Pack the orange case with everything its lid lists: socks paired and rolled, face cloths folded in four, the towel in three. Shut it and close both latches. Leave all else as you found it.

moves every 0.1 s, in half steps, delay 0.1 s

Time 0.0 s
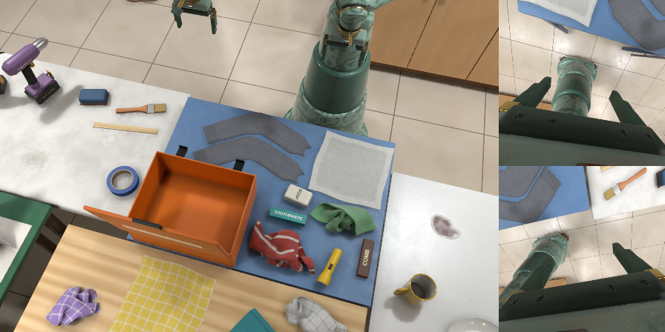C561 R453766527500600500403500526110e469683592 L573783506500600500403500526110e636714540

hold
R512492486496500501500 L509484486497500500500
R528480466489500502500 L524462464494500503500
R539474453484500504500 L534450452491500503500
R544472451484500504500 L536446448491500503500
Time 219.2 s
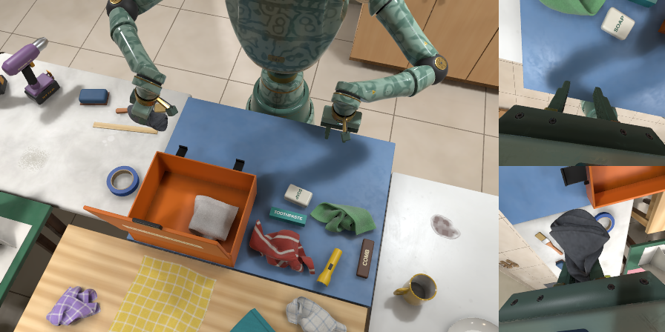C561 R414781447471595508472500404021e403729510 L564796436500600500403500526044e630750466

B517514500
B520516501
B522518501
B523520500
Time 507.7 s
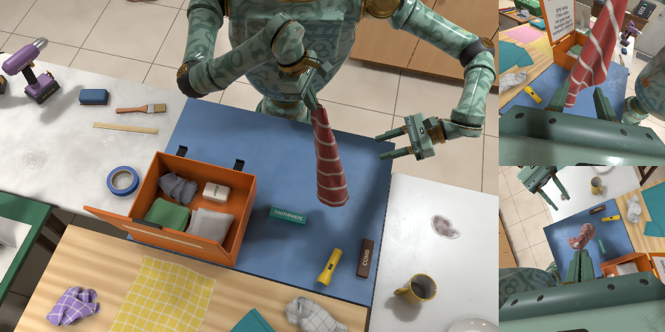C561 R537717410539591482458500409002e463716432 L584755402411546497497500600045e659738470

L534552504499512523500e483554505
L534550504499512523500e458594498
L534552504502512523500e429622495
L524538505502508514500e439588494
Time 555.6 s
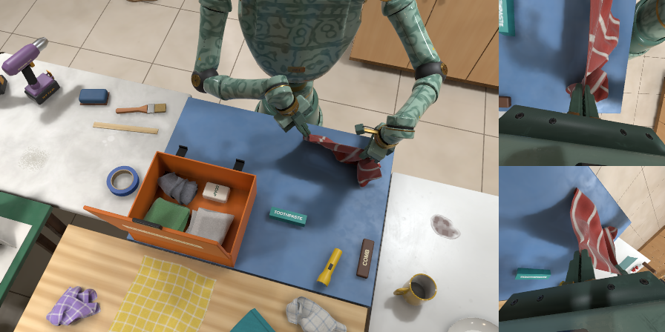C561 R542803444547587485578466553002e460783488 L585807426474595515543498590002e637769478

R484522463511516498500 L487522466500500494500
R486520464511514498500e506502500 L489522464
R486520464511514498500 L489520464500500497500
R487520468511514498500 L488518467500500494500
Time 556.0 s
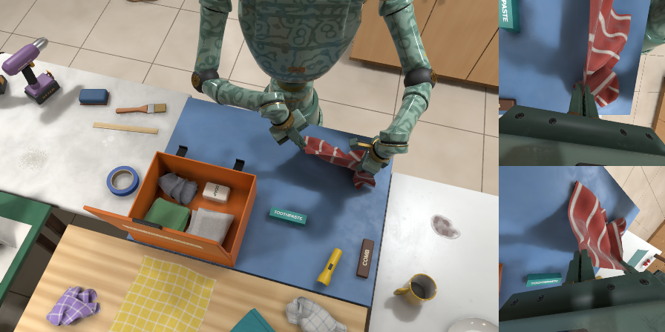C561 R539808435548587488582460540002e461783487 L583812418477596516543495590002e628770472

R487516468511514498500 L488518470
R488514470511514498500 L488516470500498497500
R488516470510514499500 L491516470500500497500
R488516470510512499500 L491514470499500496500
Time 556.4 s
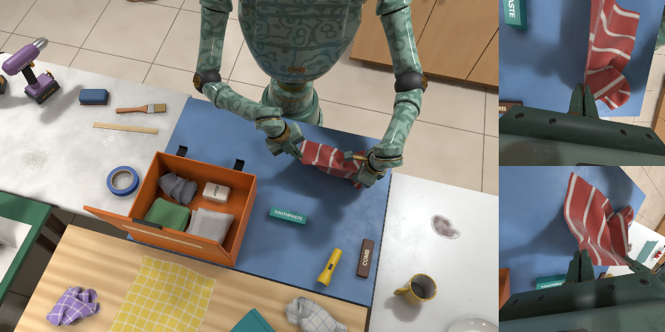C561 R536812428549587491585455527002e462782485 L580816410480596517542493590002e620769467

R490516471510512499500 L490514471499500496500
R490516471510514499500 L490516471500500497500
R488514473510514499500 L491516473500500497500
R491508484 L495508483
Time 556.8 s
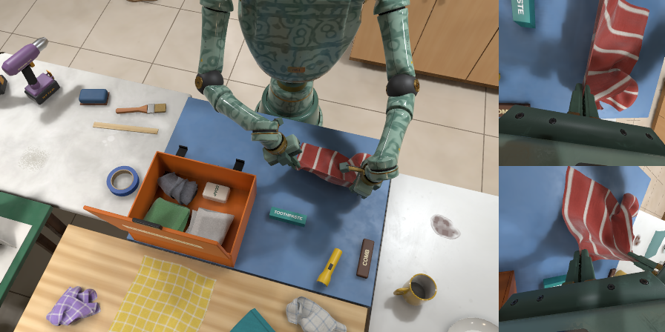C561 R534816421549587494587452515002e464780482 L578820404482597518542491590002e612766462

R497502497501502499500
R501498501
hold
L500500500
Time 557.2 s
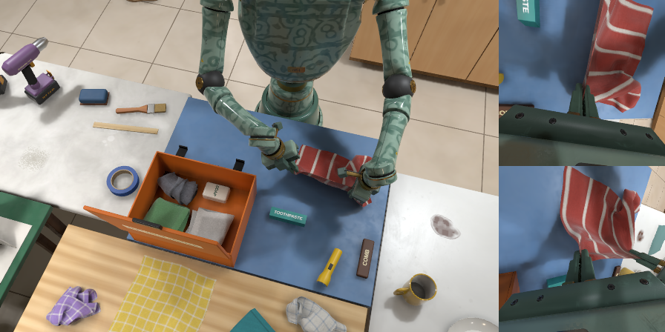C561 R533817419550587494586451510002e465779481 L577821401483597517542491590002e609764461

hold
hold
L501498501500500500520
hold
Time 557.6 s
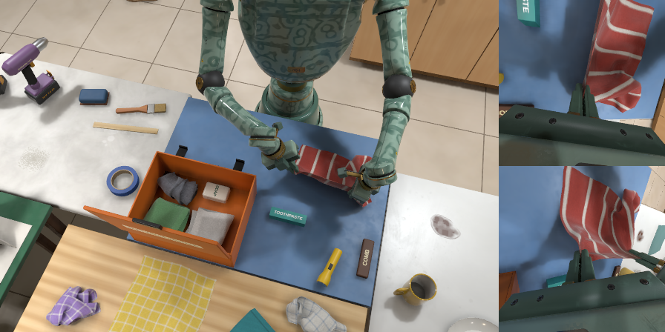C561 R533817419550587494586451510002e465779481 L577821401483597517542491590002e609765461

hold
hold
L500496500500500500504
L503476497
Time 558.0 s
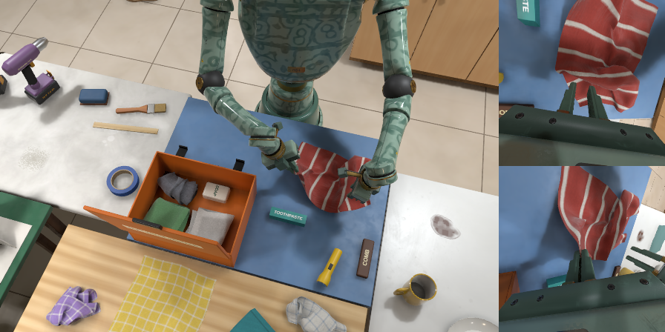C561 R533817419550587494587451510002e465779481 L577821401483597517542491590022e609765461

L507454493500500500504
L510444490
L507450493500498500503
L498468510499486499500
